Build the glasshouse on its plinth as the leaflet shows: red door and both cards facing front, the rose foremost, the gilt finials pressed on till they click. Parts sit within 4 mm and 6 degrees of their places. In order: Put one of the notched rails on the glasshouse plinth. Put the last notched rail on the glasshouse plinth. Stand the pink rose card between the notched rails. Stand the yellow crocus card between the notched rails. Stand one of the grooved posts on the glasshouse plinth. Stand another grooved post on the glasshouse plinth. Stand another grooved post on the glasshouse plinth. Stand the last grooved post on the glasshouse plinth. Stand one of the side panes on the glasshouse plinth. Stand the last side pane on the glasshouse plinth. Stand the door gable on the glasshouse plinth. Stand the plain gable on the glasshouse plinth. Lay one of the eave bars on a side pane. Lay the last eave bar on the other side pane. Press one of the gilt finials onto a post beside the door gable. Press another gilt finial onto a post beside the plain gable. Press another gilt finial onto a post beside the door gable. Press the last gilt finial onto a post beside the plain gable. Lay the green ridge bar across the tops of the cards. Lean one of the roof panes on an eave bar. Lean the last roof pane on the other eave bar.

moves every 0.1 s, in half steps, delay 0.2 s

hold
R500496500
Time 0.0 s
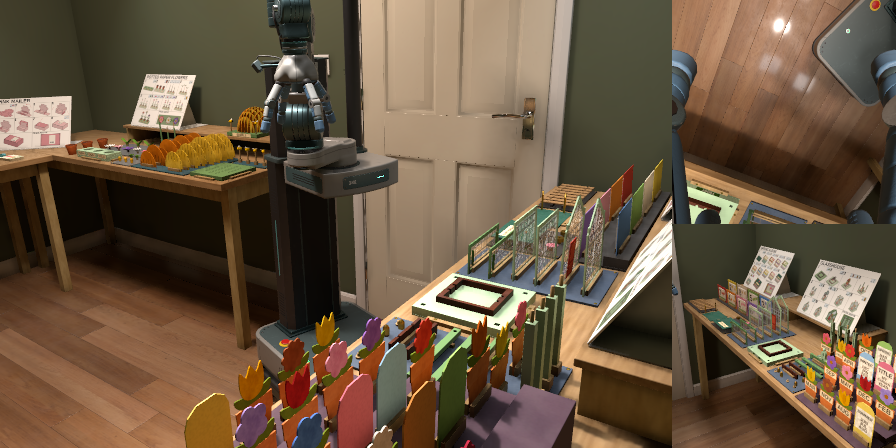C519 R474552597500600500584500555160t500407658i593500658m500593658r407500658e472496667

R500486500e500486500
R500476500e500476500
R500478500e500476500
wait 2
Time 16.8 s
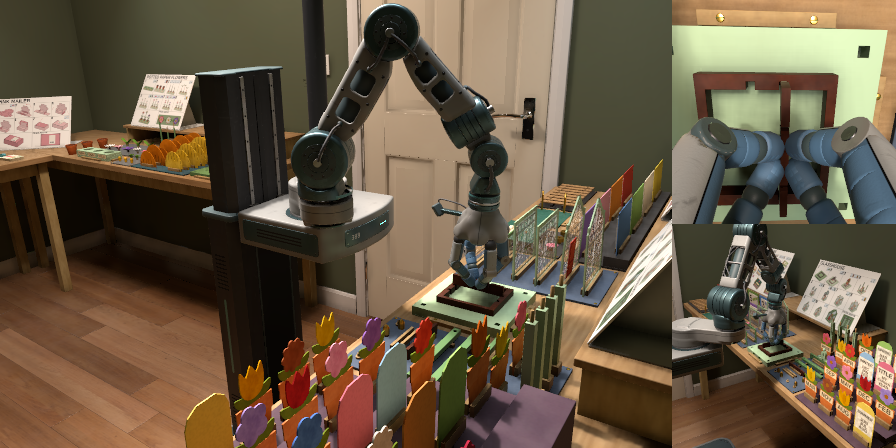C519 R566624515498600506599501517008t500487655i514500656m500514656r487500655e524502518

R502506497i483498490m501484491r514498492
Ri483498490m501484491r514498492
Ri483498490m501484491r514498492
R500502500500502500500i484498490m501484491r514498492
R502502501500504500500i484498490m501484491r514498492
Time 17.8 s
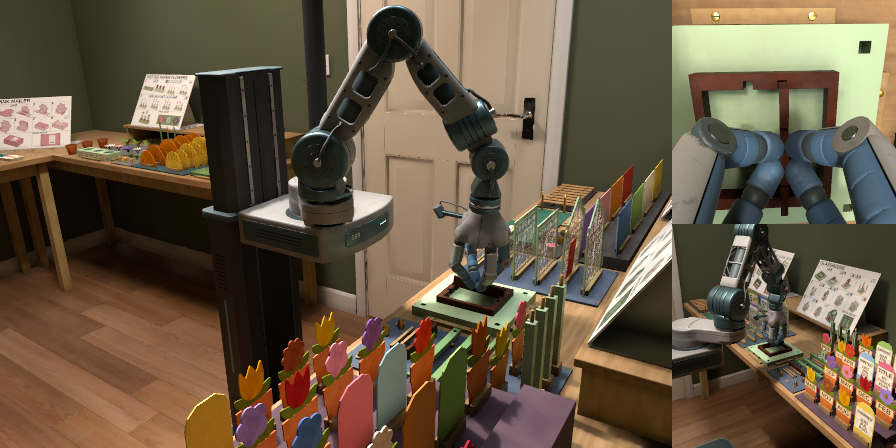C519 R567625515498600506599501513008t500487655i514500655m500514656r487500655e525502518

R499504502497498498500i484498491m501484491r514498492
Ri484498491m501484491r514498492
R500502500498500499500i484498490m501485491r514498492
R500500500i484498490m501485491r514498492
Ri484498491m501485492r514498493
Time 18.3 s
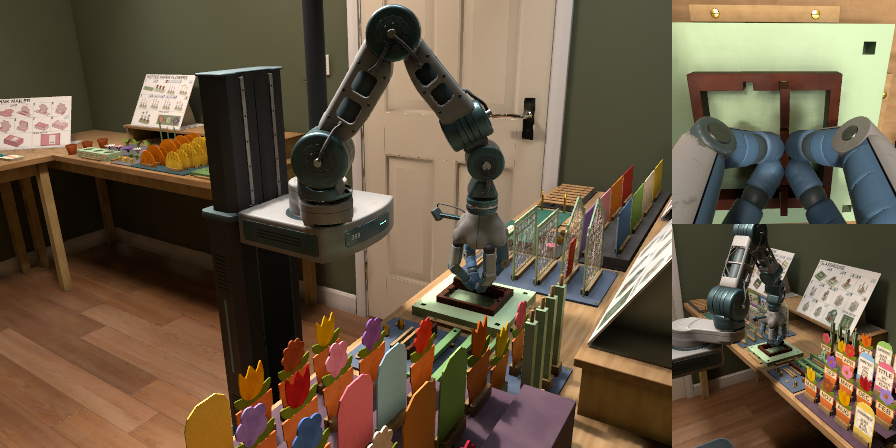C519 R567626515501600504599499515008t500487655i514500655m500514656r487500655e525502518

R498500499i484498491m501485491r514498492
R498502499i484498491m501485491r514498492
R498506499500500497500i484498491m501485491r514498492
R499508502498500496500i484498491m501485491r514498492
R499508502i484497491m501485491r514497492
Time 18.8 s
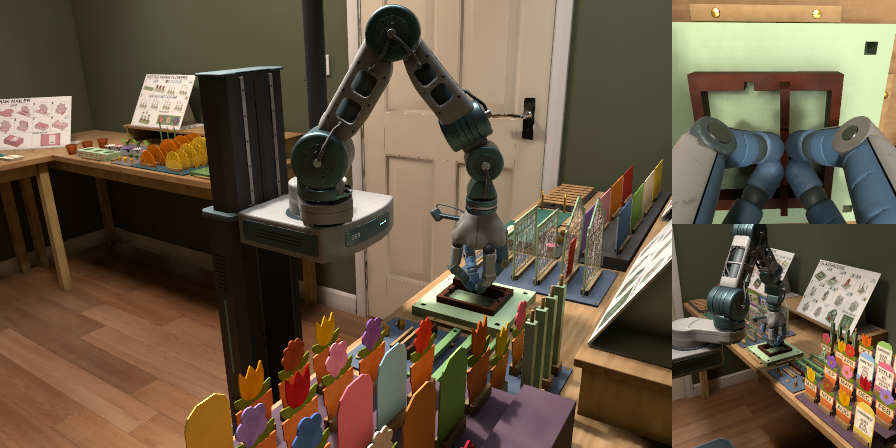C519 R566626515501600504599498515008t500487655i514500655m500514656r487500655e525502518

R500506500i484497491m501485491r514497492
Ri484497491m501485491r514497492
Ri484497491m501485492r513497493
Ri484497491m501485492r513497493
Ri484497491m501485492r513497493
Rt500508496i488498494m501488494r510498495
Rt500503499i496499498m500496498r503499498
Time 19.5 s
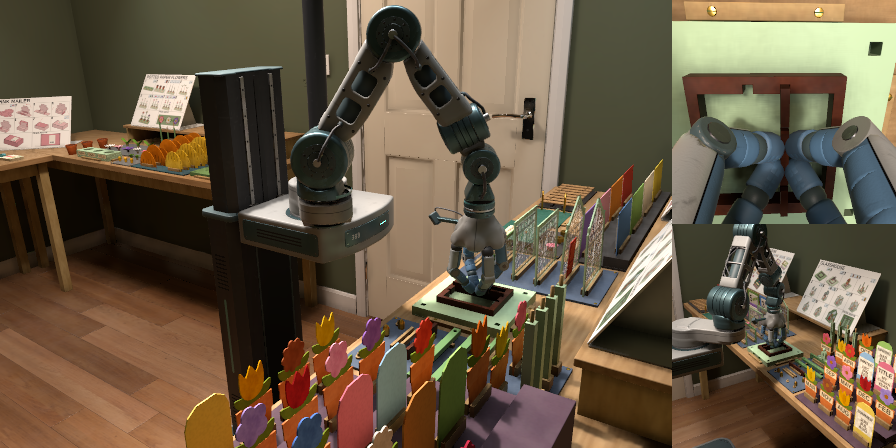C519 R566628515503600503599497515008t500487655i514500655m500514655r487500655e525502519

Rt500499500i501500500m500501500r499500500
Rt500497500i503500500m500503500r497500500
Rt500495500i505500500m500505500r495500500
Rt500491501i508500500m500508500r491500501
Rt500490502i508500501m500508501r491500501
Rt500494502i505500501m500505501r494500501
Ri502500501
Rm500501501r499500501
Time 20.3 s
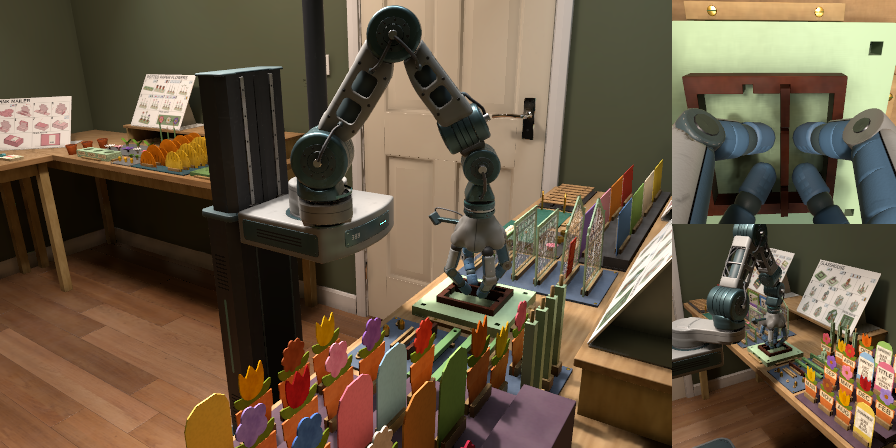C519 R566628515503600503599497515028t500476656i524500656m500524656r477500657e525502519

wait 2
R500480500
R498460499500504500500
R487444485500518500500
R471442465500538503500
R451460442500562503500
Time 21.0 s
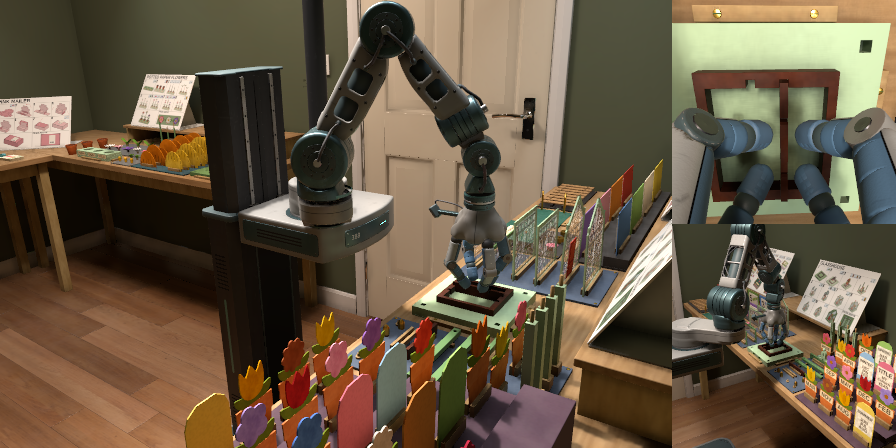C519 R566622514503600503599497513031t500475657i525500657m500525658r475500658e522501519

R438486427500580503500
R431504419500590503500
R431512419499592504500e464504472
R433516420499590504500
R433518420500588503500
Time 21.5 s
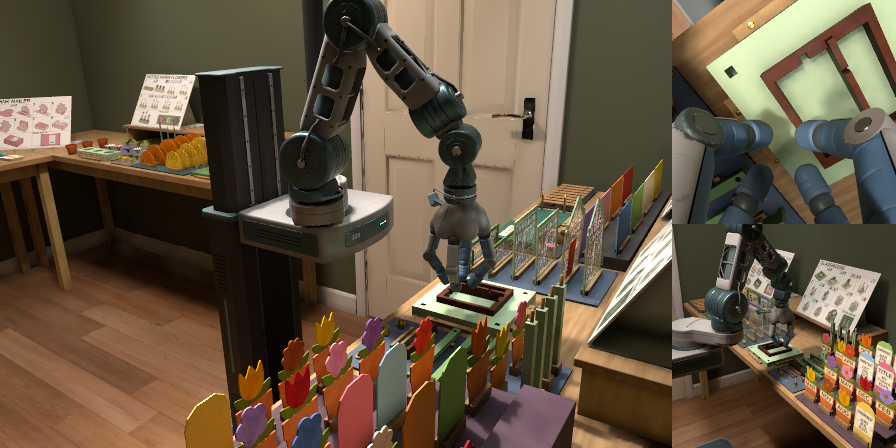C519 R554616500503600502591498458031t500475657i525500657m500525658r475500658e508496515

R437516421499586502500
R441514426498580503500
R453512443498564503500
R466508462499544502500
R483504479500524500500
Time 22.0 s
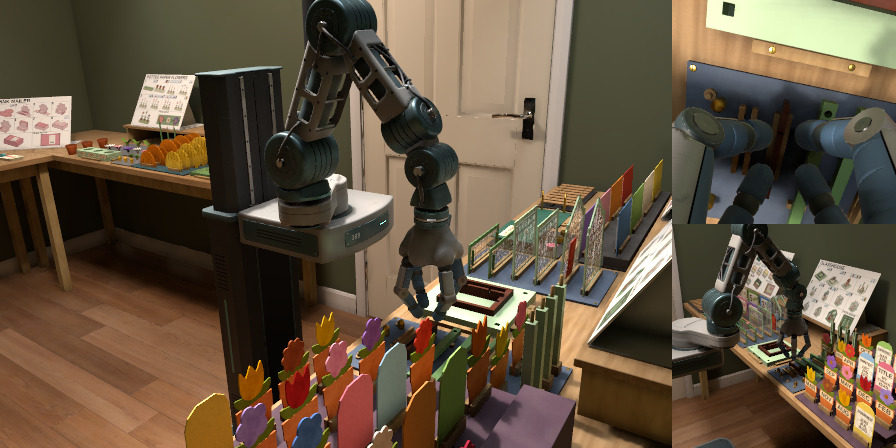C519 R535620478500600500529500404031t500475657i525500657m500525658r475500658e501498507

hold
hold
hold
hold
R500512500
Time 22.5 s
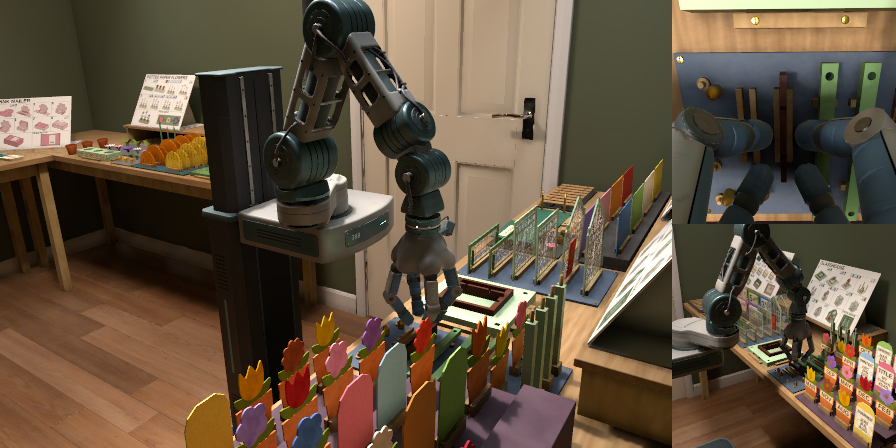C519 R532621474500600500514500401031t500475657i525500657m500525658r475500658e500499504

R500526500500498500500
R500538500
R500540500
R500532500
R500522500
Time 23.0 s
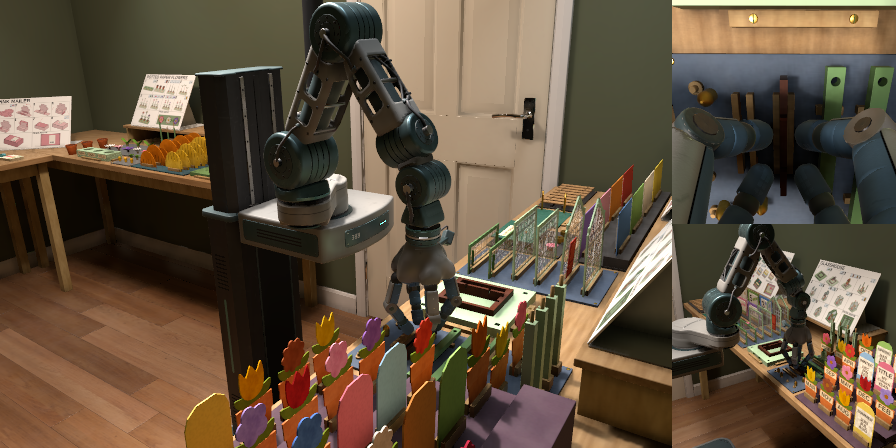C519 R532627474500600500515500401031t500475657i525500657m500525658r475500658e503501502

R500512500
hold
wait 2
Rt500505500i496500500m500495500r505500500
hold
Rt500505500i496500500m500495500r505500500
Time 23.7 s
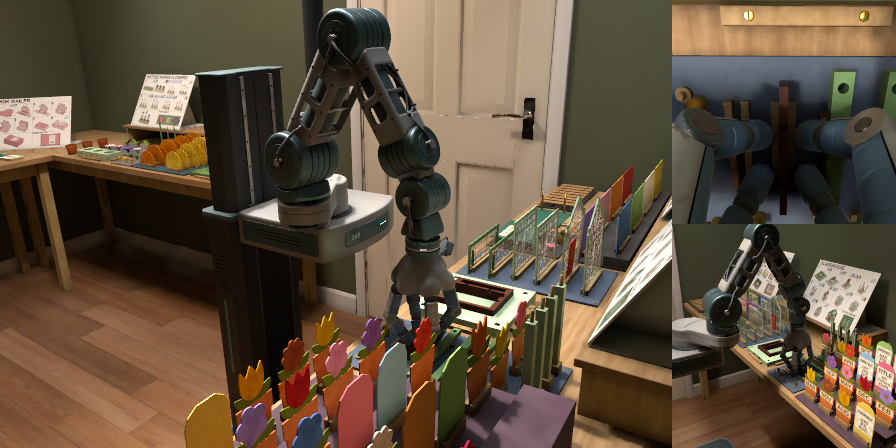C519 R532631474500600500515500401031t500475657i525500657m500525658r475500658e506503499

Rt500505500i496500500m500495500r505500500
Rt500505500i496500500m500495500r505500500
Rt500502500i496500500m500495500r505500500
Rt500499500i496500501m500499500r501500500
Rt500504498i496500498m500494497r505500497
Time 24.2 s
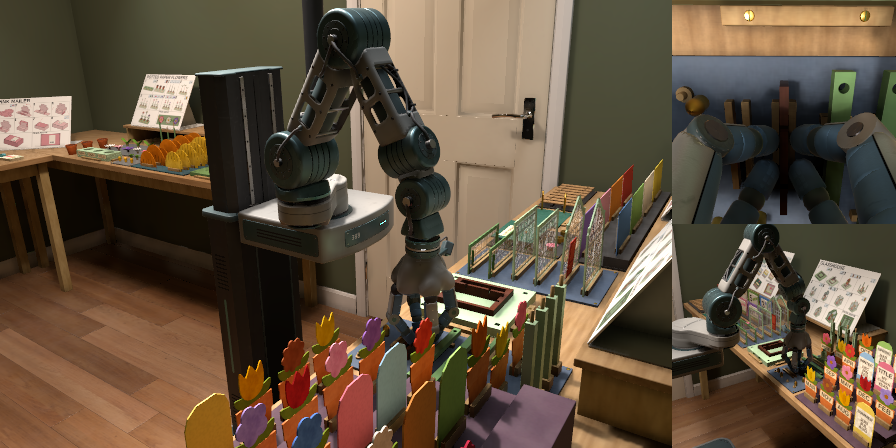C519 R532631474500600500515500401017t500482658i519500657m500518658r482500658e506503499

Rt500510496i489500494m500487493r514500493
Rt500515492i481500488m500479488r521500488
Rt500516492i479500488m500477487r523500487
hold
Rt500512494i485500492m500483491r517500491
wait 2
R500482500
R505464504500496500500
R519448522500474500500t500512494i484500491m500481490r519500490
R537454544502446501500t500508496i488500493m500488493r512500493
R552468557504426501500t500509495i487500492m500486492r514500492
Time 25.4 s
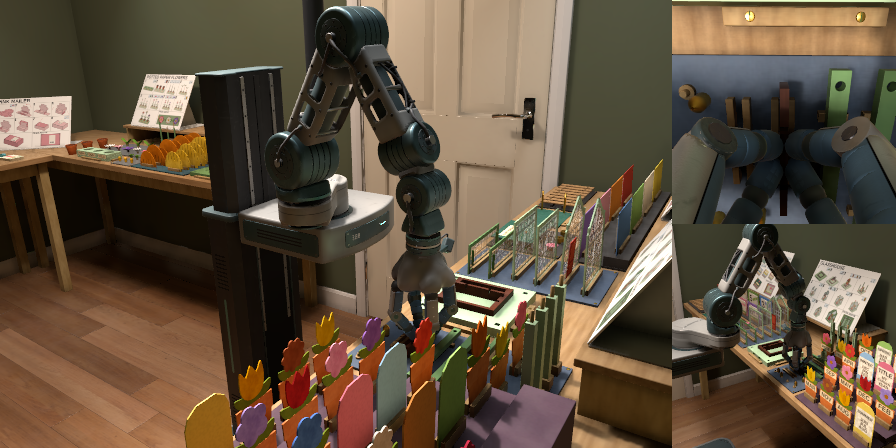C519 R532628474500600500516500401009t500486656i514500656m500514656r486500656e504501501

R558480565504416501500t500511495i485500491m500484491r516500491
R559488568503414500500t500511494i484500490m500483490r517500490
R560494569503412500500i484500491
R560496569504412501500e531506522
R559496568504414501500
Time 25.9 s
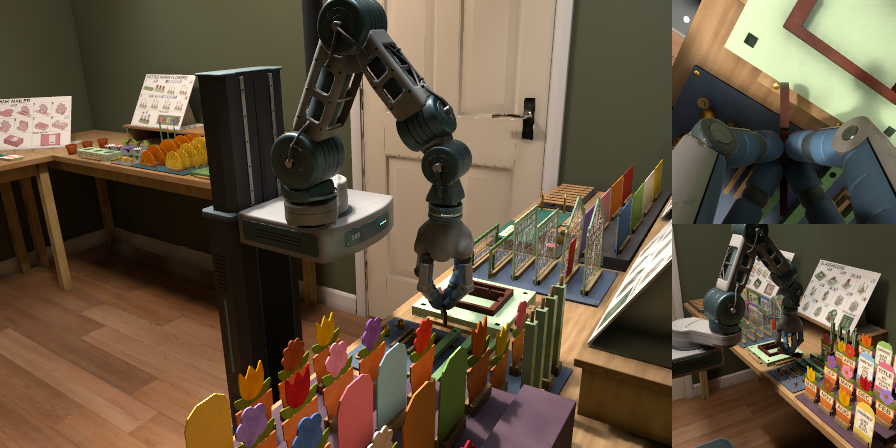C519 R545620489499600502571502430008t500487656i514500655m500514656r486500656e507498510

R556498566503416500500
R554504561503420500500
R540512546502442501500
R522518527502468501500
R507514510501488498500t500509496i487499493m501486493r514499493
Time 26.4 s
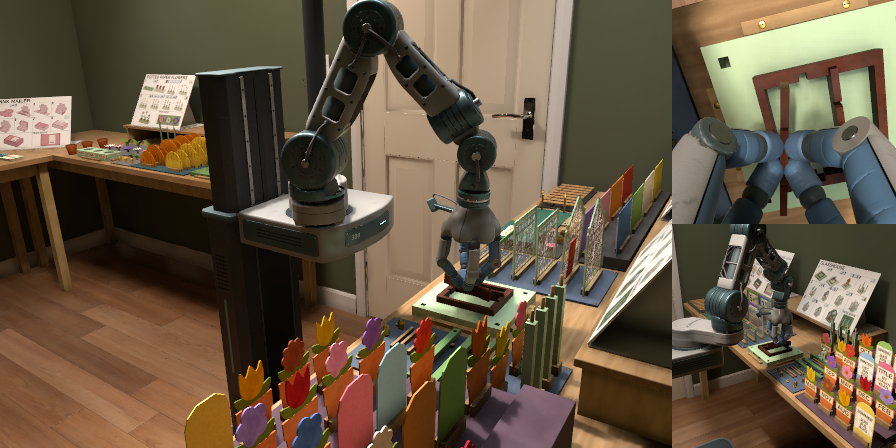C519 R558619505497600503600503492008t500487656i514500655m500514656r486500656e517500516

R502506501501496498500t500507497i490499495m501489495r511499495
Ri490499495m501489495r511499495
Ri489499494m501489494r511499494
Ri489499494m501489494r511499494
R500502500
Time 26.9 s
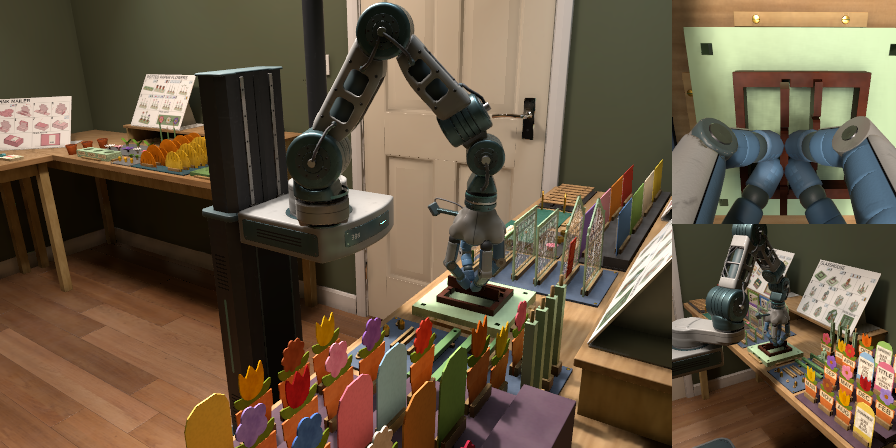C519 R563622509496600503599504515009t500486656i514500656m500514657r486500656e521501517

R497504500498498499500i489499494m501489494r511499494
R496506502i489499494m501489494r511499494
R497506500i489499494m501489494r511499494
R500504500i489499494m502489494r511499494
R502502501i489499494m502489494r511499494
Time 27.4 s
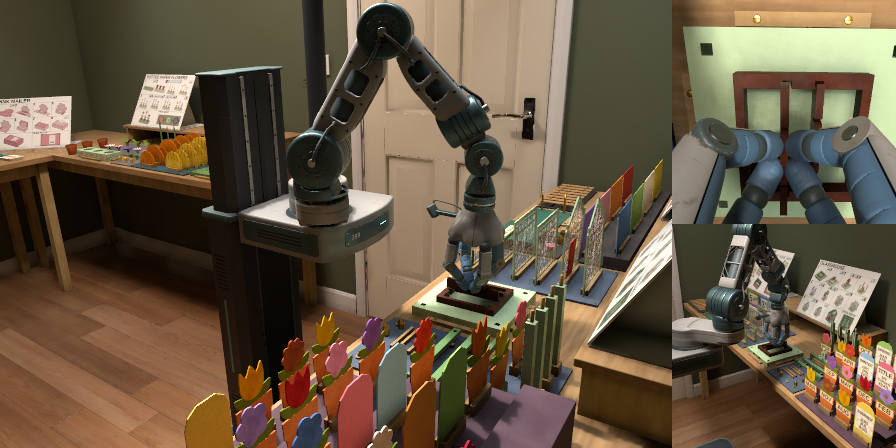C519 R562623509496600503599503516009t500486656i514500656m500514656r486500656e521501517

R502500504500498500500i489499494m502489494r511499494
R502502504500496500500i489499494m502489494r511499494
Ri489499494m502489494r511499494
R501502498t500508496i489499494m502489494r511499494
R501504496i488499494m502488494r512499494
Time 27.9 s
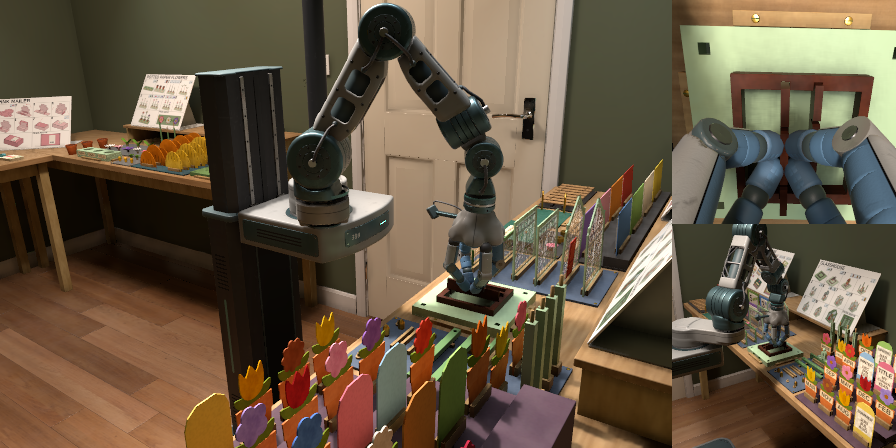C519 R563624510496600502599503517008t500486656i514500656m500514656r486500656e522501517

R501506496i489499494m502489494r511499494
R501506498i489499494m502489495r511499495
R501504498500502500500i489499494m502489495r511498495
Ri489498494m502489494r511498494
R502502501498504499500t501509495i488498493m502488493r512498493
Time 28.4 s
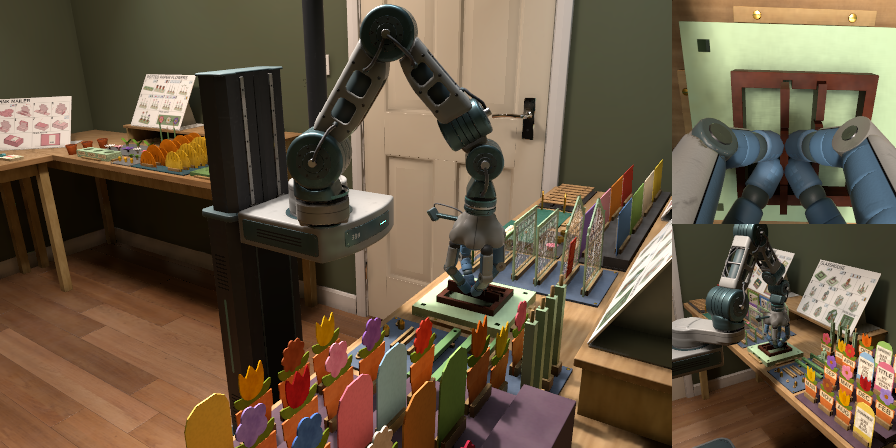C519 R563625509496600503598503517009t500486656i514500656m500514657r486500657e523502517

R502502501498504499500t501510494i486498492m502486492r514498492
R502502501500506500500t501511494i485498491m502484491r516498491
R500502500500504500500i484498491m502483491r517498491
R498502499500498497500t501511494i484498491m503483490r516498491
R498502499498496496500t501510495i486498492m503485492r514498492
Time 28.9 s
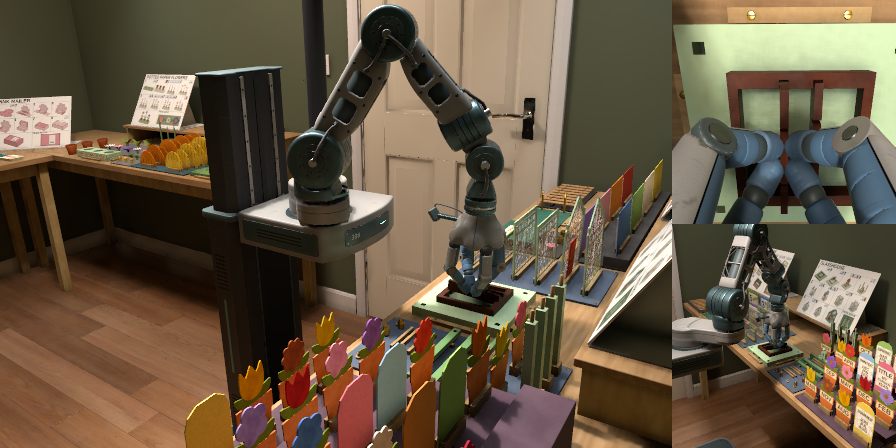C519 R563625510496600503599503513008t500487656i514500655m500514656r486500656e523502517

R497502500498498496500t501511494i484498491m503483491r516498491
R497502500497500498500t501508496i489498494m502490494r510498495
Ri489498494m503490494r510498495
Ri489498494m503490494r510498495
Ri489498494m503489495r510498495
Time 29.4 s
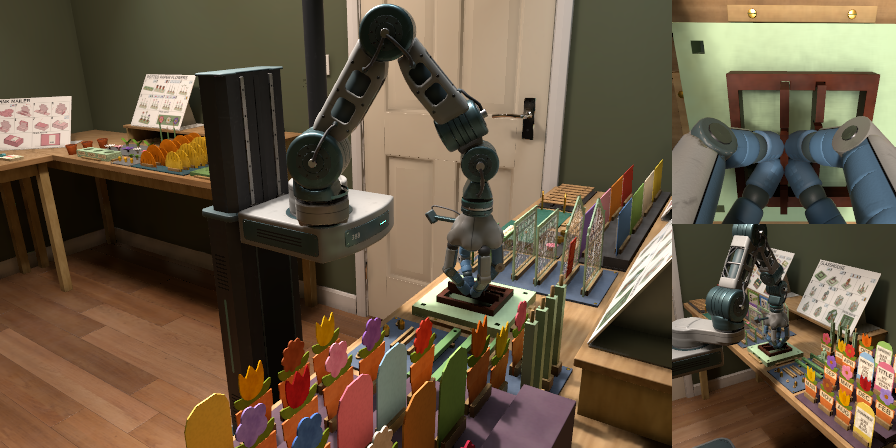C519 R563626510499600501599501515008t500487656i514500655m500514656r486500656e522502517

Ri489498494m503489495r510498495
R500502500t501508496i489498494m503489495r510498495
R500504500498500499500t501508496i489498494m503489495r510498495
R500508500498500496500t501508496i489498494m503489495r510498495
R497508500t501508496i489498494m503489495r510498495
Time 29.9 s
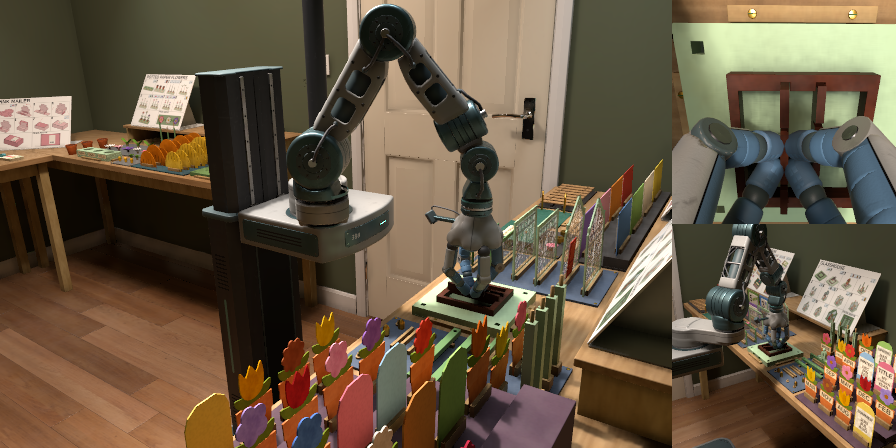C519 R563626510499600500599501515009t500487656i514500655m500514656r486500657e522502517

R498508499t501508496i489498494m503489494r510498495
Rt501508496i489498494m503489494r510498495
R500502500t501509495i487498493m503487493r512498493
Rt501511494i485498492m503485492r514498492
Rt501512493i483498490m503483490r516498490
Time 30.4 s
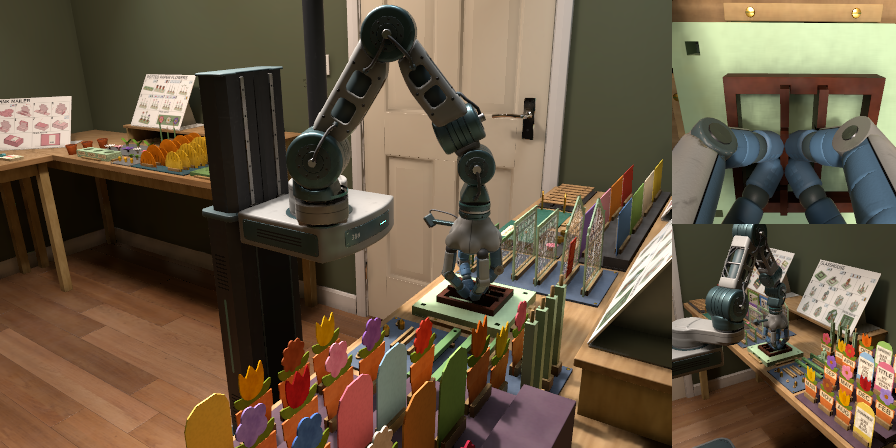C519 R562627510501600500599499515008t500486656i514500655m500514656r486500657e523502518

Rt501510495i486498492m503487493r513498493
R500502497t500505498i493499497m502493497r506499497
R496500495t500499500i501500500m500500501r500500501
Rt500498500i502500500m500502500r498500500
R496502495t500496500i504500500m500504500r496500500
Rt500494500i506500500m500507499r492500499
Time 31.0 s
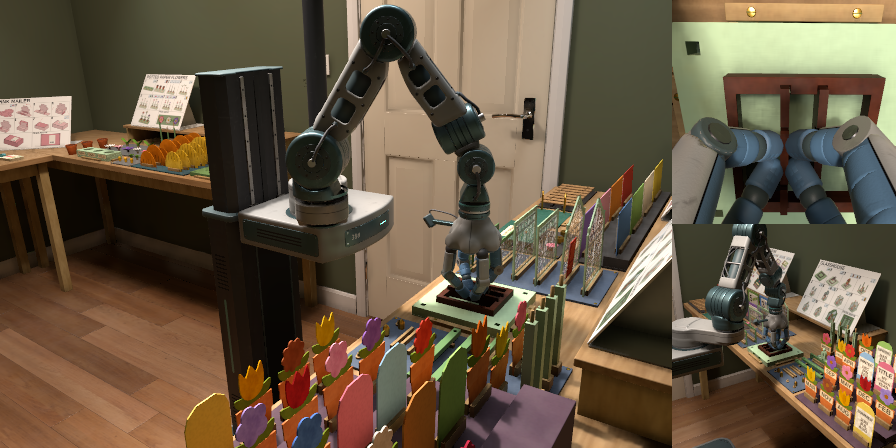C519 R562627509501600500599499515010t500485656i516500656m500515657r485500657e522502517

Rt500492501i508500501m500508500r492500500
Rt500495501i508500501m500507500
Ri508500502m500506501r497500501
Rt500499501m500505501r499500501
Ri506500502m500504501
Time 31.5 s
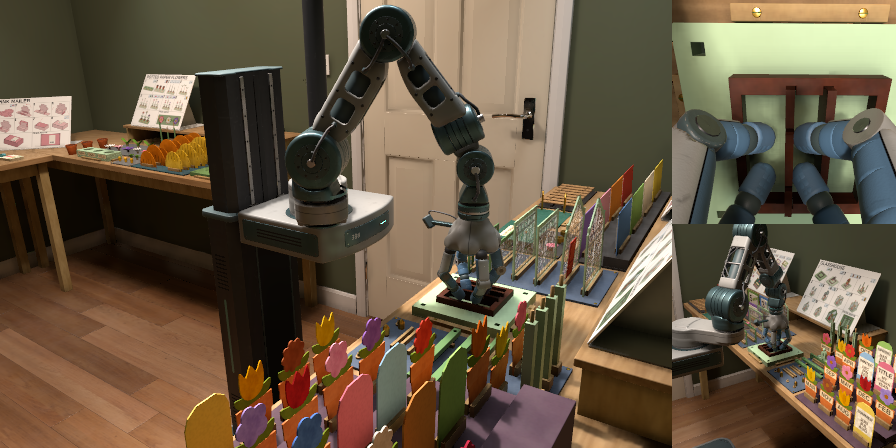C519 R562627509501600500599499515026t500477657i523500656m500523656r477500657e522502517

hold
hold
R502480501i504500502m500502501
R502458497m500501501
R505440471498500499500i502500501m500499501
R508436440497500498500i496500500m500497500
